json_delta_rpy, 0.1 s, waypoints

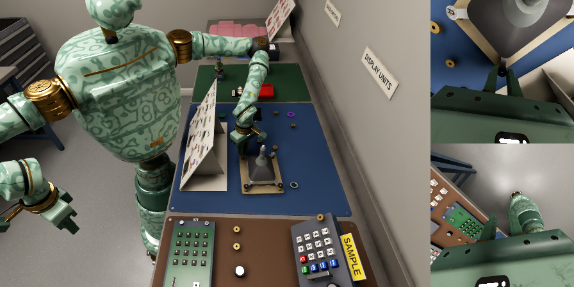R 340 -371 252, 0 0 -100, -95 -31 0, 25. L 358 277 65, 0 0 -100, -7 -100 0, 20. Base. Camera 841 -263 848, -55 44 -71, 67 74 -5

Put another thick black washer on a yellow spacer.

{"right": {"position": {"x": -0.3, "y": -0.6, "z": -0.6}, "rotation": {"roll": 0.1, "pitch": 0.3, "yaw": -0.2}}, "left": {"position": {"x": -0.6, "y": 0.5, "z": -9.3}, "grip": 0.13}}
